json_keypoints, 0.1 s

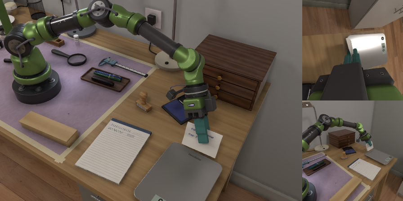R 367 -552 84, -9 -57 -82, -80 -45 40, 6. Camera -4 -932 683, 35 66 -67, 88 -47 0
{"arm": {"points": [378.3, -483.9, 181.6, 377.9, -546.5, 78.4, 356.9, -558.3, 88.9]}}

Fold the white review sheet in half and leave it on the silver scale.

{"arm": {"points": [338.9, -502.5, 167.6, 328.6, -572.7, 69.9, 310.3, -584.6, 83.9]}}
